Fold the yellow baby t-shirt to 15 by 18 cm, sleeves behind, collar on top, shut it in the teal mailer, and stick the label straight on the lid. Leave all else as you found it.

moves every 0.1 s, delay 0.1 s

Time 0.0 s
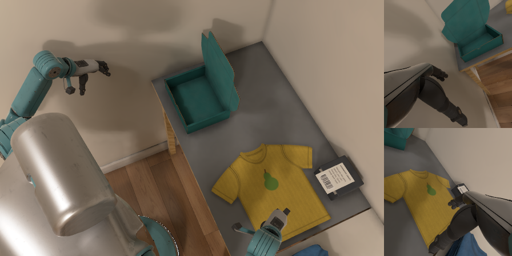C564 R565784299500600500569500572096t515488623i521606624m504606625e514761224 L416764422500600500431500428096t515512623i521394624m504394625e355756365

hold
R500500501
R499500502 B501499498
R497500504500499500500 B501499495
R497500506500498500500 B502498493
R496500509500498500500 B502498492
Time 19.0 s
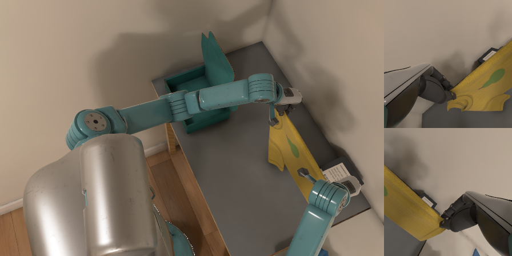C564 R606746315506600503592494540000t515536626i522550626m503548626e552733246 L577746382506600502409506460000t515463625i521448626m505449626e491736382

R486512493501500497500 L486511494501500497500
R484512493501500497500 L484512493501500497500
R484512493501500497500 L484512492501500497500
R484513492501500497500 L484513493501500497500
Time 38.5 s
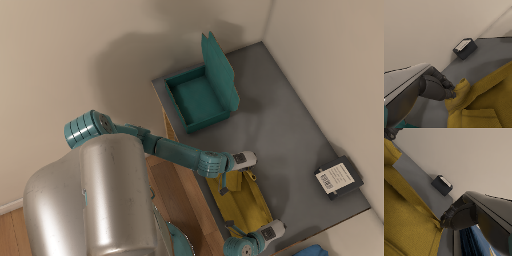C564 R575804300534593515585462537000t514538626i521548625m507550626e513767214 L553792351524596510412526461000t516460626i523447626m508449626e455768368

R497500499501500497500 L490503496502500496500
R496501499501500497500 L489505495502500496500
R496501498501500497500 L488506495502500495500
R496501498502500497500 L487507495502500495500
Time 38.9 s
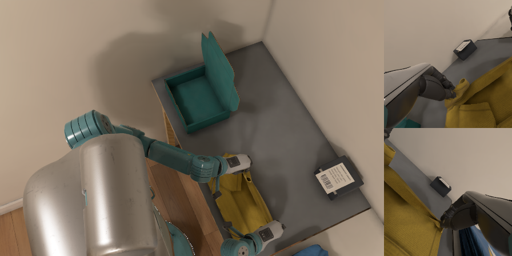C564 R574804300538591517583458537000t514538626i521548625m507550626e510768213 L549794350529595513413532462000t516460626i523447626m508449626e449769368

R495502498502500496500 L487507494502500495500
R495502498502500496500 L488508494502500495500
R495502498502500496500 L488510495502500495500e485500499
R495503497502501496500i497480490 L489512495502500496500
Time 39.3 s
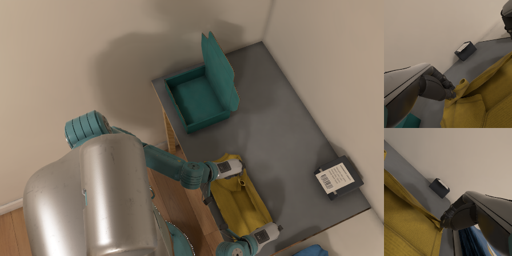C564 R572804299543588519581453536000t514538626i521548625m507550626e507769212 L544797347536592516416540463000t516460626i523447626m508449626e441770366

R495504498501501496500 L489512495502500496500
R495504498501500497500 L490511496502500496500
R494504498502500497500 L491511496502500496500
R495504497502500497500 L492510496501500497500
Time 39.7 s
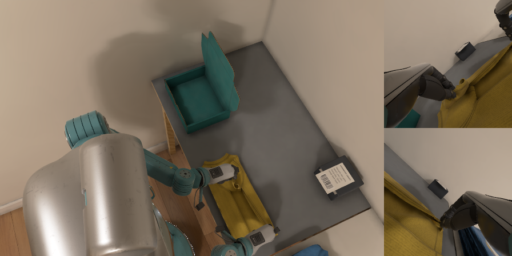C564 R570805298548585521578448534000t514538626i521545624m507550626e503769211 L539801346542589518419546464000t516460626i523447626m508449626e435770365

R495504498501500497500 L493509496501500498500
R496504498501500497500 L495508498
R497503499501500498500 L496507498500500499500
R498502499 L497504499500500499500
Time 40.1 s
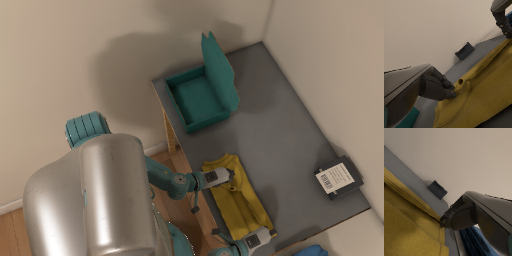C564 R568807297552582523576443533000t514538626i521545624m507550626e500770210 L536805344545587520420549465000t516460626i523447626m508449626e431771363

R499501500
hold
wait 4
Ri497483491 Lt503465483m497512494
Rt503524490i499493496m497495496 Lt502476490i497513494m496505496
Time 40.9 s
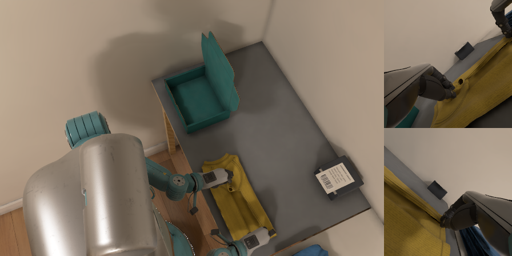C564 R568808297552582523575443533000t514538626i521545624m507550626e499770210 L535806344546587520420550465000t516460626i523447626m508449626e430771363

Rt502502497i501511501m498509499 Lt500500497i499494500m497492499
Rt501486499i500524502m499518499 Lt499517499i499483499m498484500
Rt502481499i500522501m499516499 Lt500521499i500481499m499479500
Rt501481500i498520500m499515500 Li500484499
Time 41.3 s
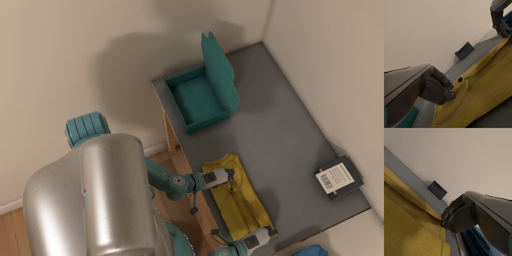C564 R568808297552582523575443533012t515534624i522560625m505561625e499770210 L535806344546587520420550465013t515467624i521438626m505439625e431771363

Rt500492500i499508500 Lt500508500i500494500m499493500
Lt500501500
Rt500498501m500501500
Rt500497501i500499500 L500499500
R499500499
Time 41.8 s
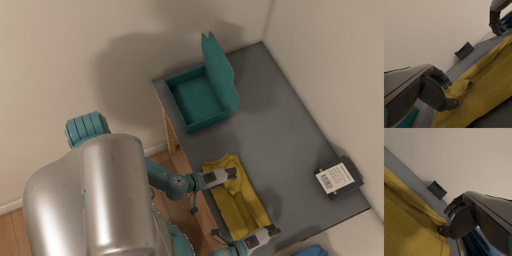C564 R568807297552582523575443533034t515523624i521573626m504572625e499770210 L535806344546587520420550465036t515479624i521428626m504428625e430771363

L499499500
R499500499t499497500 L499498500
R499499500 L499498499
R498499500t499497500 L499498499
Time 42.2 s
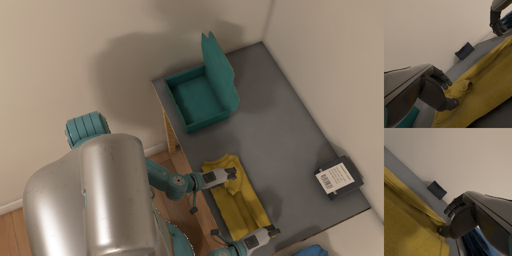C564 R568807297552582523575443533035t515522624i521572626m504572625e499770210 L535806344546587520420550465036t515479624i521428626m504428625e430770363

R498499499 L499498499
R498499499 L498498499
R497498499 L497497499
R496498498500500501500 L497497499500500501500
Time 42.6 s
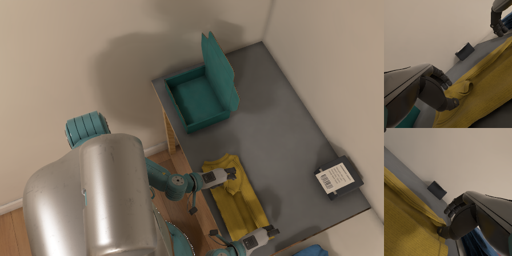C564 R567807296552582523575443533037t515520624i521572626m504572625e498770209 L535805343546587520421550465036t515479624i521428626m504428625e430770363

R494497497499500501500t500501500 L496496498499500502500
R494496497499500502500 L495495498499500502500
R494495498499499502500 L495494498499500502500
R496495498498499503500 L496492498499501503500
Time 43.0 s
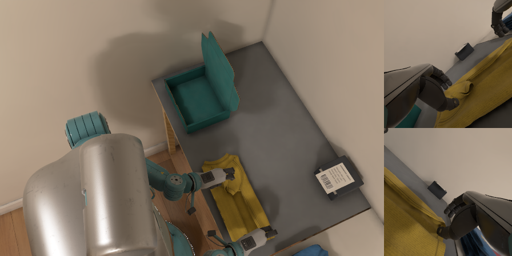C564 R564805296551583522576444533037t515521624i521572626m504572625e498769208 L533803343544588519419548465036t515479624i521428626m504428625e429770363

R498492498497498506500 L497490499498502505500
R500488499497496508500e518494493 L499488499497503507500
R501485499496496508500e522492493 L500487498497504508500
R502484499495495509500 L501486497497505508500
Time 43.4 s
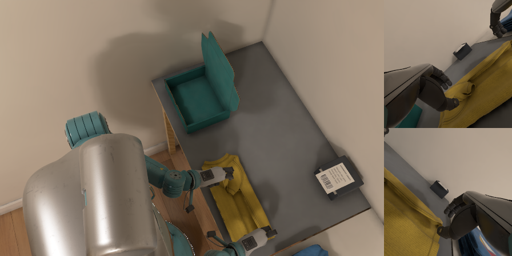C564 R563802295543588521579452538036t515521624i521572626m504572625e501768205 L531799342538591515415541466036t515479624i521428626m504428625e430770365

R503485500495493509500 L501486496497507508500
R503487500495491508500 L501487494498509508500
R505488500495489508500 L503489491498512508500
R507488501495487508500 L505490487498513507500e521495514
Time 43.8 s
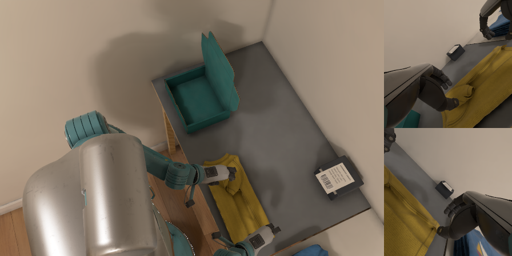C564 R563796294530594518580465549036t515521624i521572626m504572625e512764202 L531793340528596509408529474036t515479624i521428626m504428625e435769369

R509489502495486507500 L507490484498513507500
R510490502495487507500 L507491483499513507500
R507494501 L505494489499508504500
R502497500499498502500
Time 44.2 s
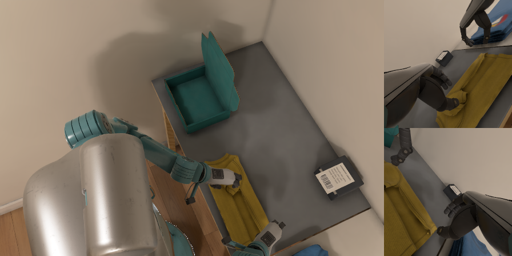C564 R567792295517597515572478566036t515521624i521572626m504572625e525756200 L533789333519598502402519492036t515479624i521428626m504428625e444767374

hold
L500500500500500500500
Rt500503500i500497500m500498500 Lt500497500i500504500m500503500
R501500500500498500500t501504500m500499500 L501500497500502501500t500496499i500503499m500502499
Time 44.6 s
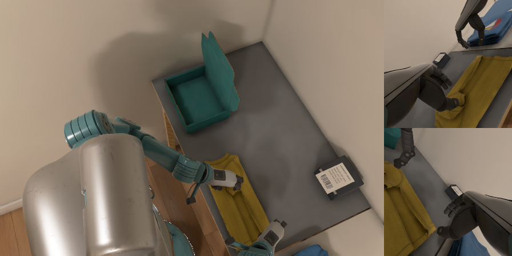C564 R567791295515598514571479567036t515521624i521572626m504572625e526755200 L534789332518598501402518494036t515479624i521428626m504428625e446767374

R502500500500496500500t501513497i500491498m500496499 L501500494500504501500t501487497i500509498m500504499
R502500500499494501500t500501500i500499500m500499500 L502500492500506501500t500499500i500502500m500501500
R502500500498493501500t501509498i500493498m500497499 L502500490500507501500t501492498i500506499m500503499
R502501500498493501500t500496502i500502501m500499501 L502500489500508501500t499504502i500497501m500501501
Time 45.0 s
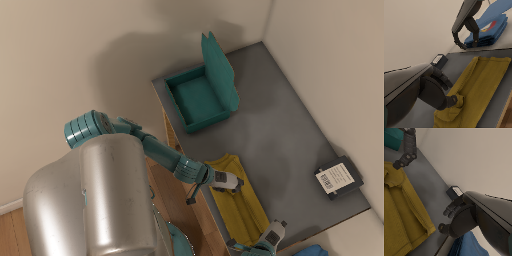C564 R567791295514598514567480571023t516529623i521565625m504569625e528753199 L534789330516599500401516499022t516470623i521435624m504431625e447766374

R502501500499493501500t500503500i500498500m500499500 L503500489500508501500t500497500i500502500m500501500
R502501500499492501500t499495501i500504501m500500501 L504501488501508502500t499505502i500496501m500500501
R503500500498491501500 L504501486501509502500
R503500500498490501500 L503501485500510502500t500503500
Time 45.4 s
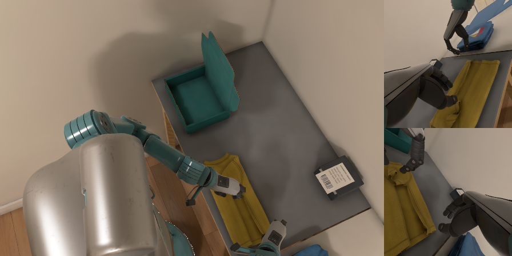C564 R568791295511598513559483579023t515529624i521565625m504568625e531750198 L535789325514599499402514511023t515471624i521435625m504432625e451766374

R503501500498490501500 L504501486500510502500t500501500i500499500
R502501500498490501500 L504502485500511502500
R502501500498490502500 L504501484500512502500
R502501500498489502500 L504502484500512502500
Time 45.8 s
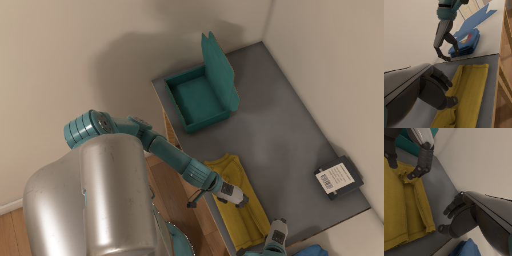C564 R569792295508599511547486587027t515526624i521568625m504568625e535746198 L537790319511599498404511526027t515474624i521432625m504432625e457765373

R502502500498489501500 L505502484501511502500
R502502500498489501500 L505502483501512502500
R502502500497489502500 L505502483500512502500
R501502501497488502500 L505503483500512502500
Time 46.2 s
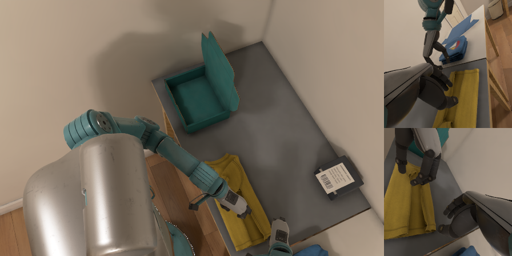C564 R570792295505599509532490594028t515526624i521568625m504568625e539742199 L539791311508600498410508543027t515474625i521432625m504432625e463763372

R501502501498488501500 L505503483500512502500
R500503500498489501500 L505503482500512502500
R500503500498489501500 L505504481501512501500
R500504501498488501500 L506505481501512501500
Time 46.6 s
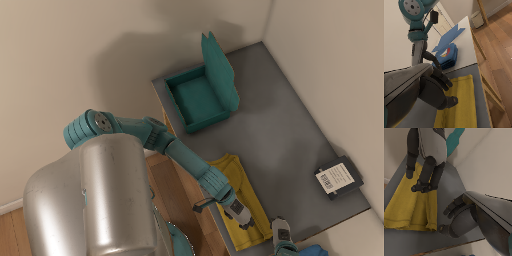C564 R570793295501600506516494599028t515526624i521568625m504568625e543739201 L541792304504600497419505558027t515474625i521432625m504432625e470761370

R500505500498488500500 L506506480501512501500
R501506500498489500500 L506506481501512501500
R500507501499490500500 L505507482500511501500
R500508501499490500500 L505508483500511501500
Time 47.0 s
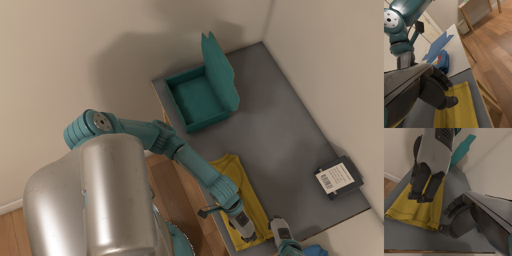C564 R570795295500600503499497600028t515526624i521568625m504568625e545739204 L543795296502600499431502572027t515474625i521432625m504432625e477759366

R500508500498490500500 L505509485501511501500
R500509500498490500500 L504510488501510500500
R500510501499491500500 L503510491500509500500
R499511501499493500500 L502511494500507500500
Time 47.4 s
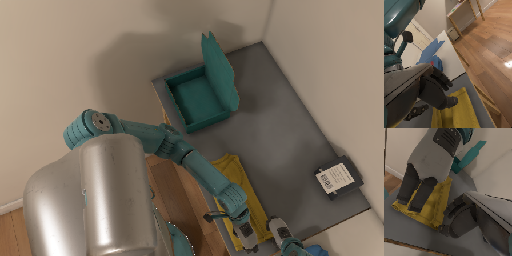C564 R570799295500600501484499599028t515526624i521568625m504568625e546739208 L545799289501600500443501582027t515474625i521432625m504432625e482757361

R500513500499495500500 L502513496500505501500
R500516500500496500500 L502516496500504501500
R499517500 L501518497
R500517500500499499500 L500519499500501500500
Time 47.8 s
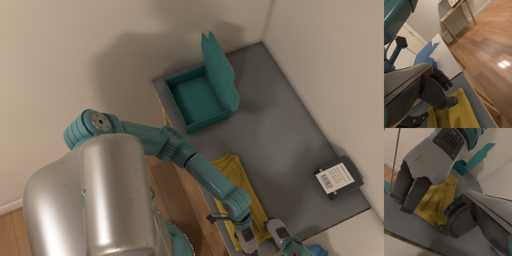C564 R570805295500600500475500597028t515526624i521568625m504568625e546742212 L546804287500600500451500587027t515474625i521432625m504432625e484756358

R500515501500499499500 L500516499500501499500
R500510501500499500500 L500509499500501499500
L500503500
hold
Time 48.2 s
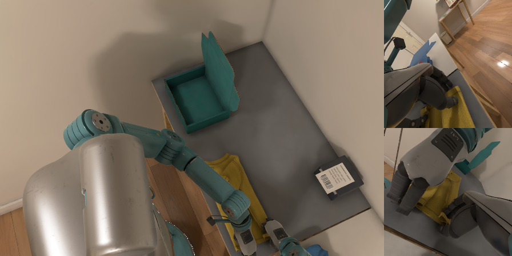C564 R570810295500600501473499596027t515526624i521567625m504568625e544744214 L546810286500600500452500588027t515475625i521432625m504432625e484757357

hold
R500502499501500500500 L501502500501500501500
R500503498503500501500i500502501 L501502500502500502500
R500503498504500501500 L501502500503500502500
R500502499504500501500 L500502500503500501500
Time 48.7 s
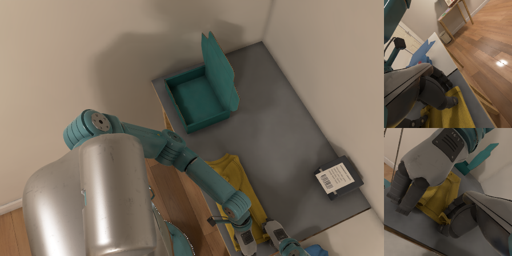C564 R570810295499600503473497596027t515526624i521567625m504568625e544744213 L546810286499600501452498588028t515475625i521432625m504432625e485757356

R500502499i501502501e500499498 L500501500502500501500
Ri501503501 L500501501t501499499
hold
hold
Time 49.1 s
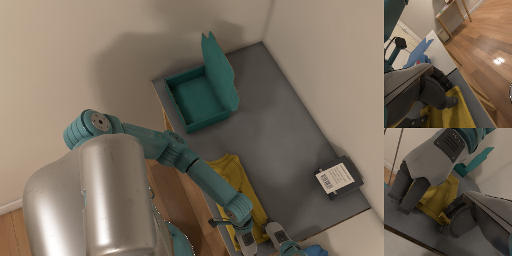C564 R570810295499600507473493596027t515525624i521567626m504568625e544744212 L546811286497600505452495588027t515474624i521432625m504432625e486756355

Rt500503500i500497500m500497500 Lt500498500i500503500m500503500
Rt500505500i500494500m500495500 Lt500497501i500505500m500505500
Ri500493500m500495500 Lm500505500
Rt500504500i500493499m500495500 Lt500496500i500505500m500505500
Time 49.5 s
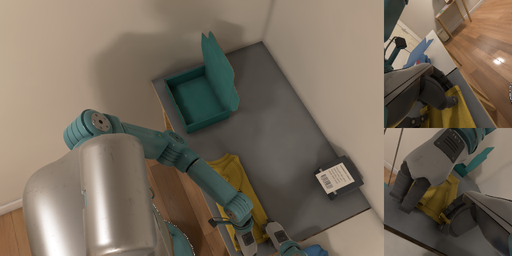C564 R570810296499600507473493596021t515529624i522565626m504565625e544744212 L546811287497600505452495588023t515473624i521435625m504436626e486756355

Rt500504500i500492499m500495500 Lt500494500i500505500m500505500
Ri500493499m500495500 Li500505500m500506500
Rt500504500m500495500 Lt500495500i500505500m500506500
Rt500504500i499494500m500495500 Lt500494500i500505500m500506500
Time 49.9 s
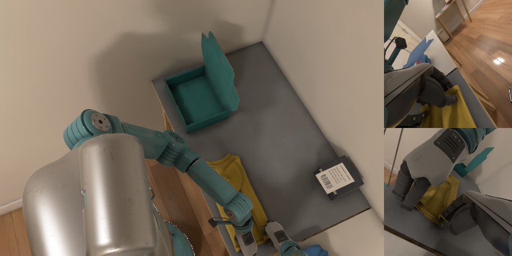C564 R570810296498600507473492596010t515533624i522557626m504559625e544744212 L546810287497600505452495588013t515469625i521441626m504442626e486756355

Rt500504500m500495500 Lt500493500i500506500m500506500
Rt500505500i500494500m500495500 Lt500493500i500506500m500506500
Rt500505500i500493499m500494500 Lt500492499i500506499m500506499
Rt500506500i500492498m500494499 Lt500496499i500507499m500506499
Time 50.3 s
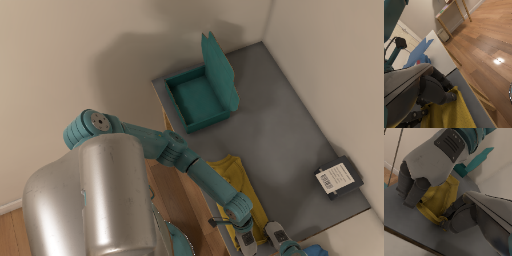C564 R570810296499600507473492596002t515536625i521554627m504554626e544744212 L546810287497600505452495588003t515465626i521446626m504448626e486756355

Rt500507500i500496499m500493499 Lt501489497m500503498
Rt500509497i499492497m500496498 Lt502477492i498512495m500507496
Rt502521492i498484494m500492496 Lt504467486i497519491m501510494
Rt503532485i496477489m501488493 Lt504464483i498521489m501511494
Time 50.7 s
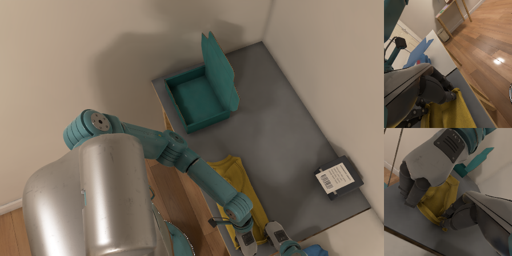C564 R570810296499600507473493596000t515537626i522552626m504551626e544744212 L546810287497600505452495588000t515464625i521449626m504450625e486756355

Rt504535483i495476488m501487493
Ri493479489
Ri495478489
hold
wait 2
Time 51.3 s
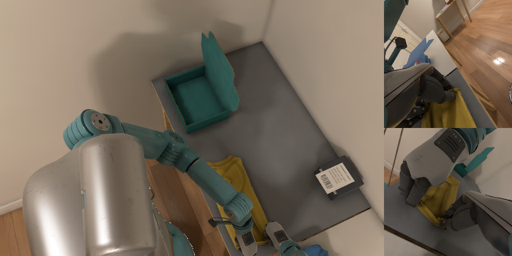C564 R570810295498600507473493596000t514538625i522549625m506549626e544744212 L546810287497600505452495588000t515462625i520449626m504451625e486756355

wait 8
R501500498499500500500 L501499499
R502497497498500500500 L502496498499500499500
R503493496497500500500 L503493496498500499500
R503490497497500499500 L502490496498500499500
R504489497497500499500 L503488496498500499500
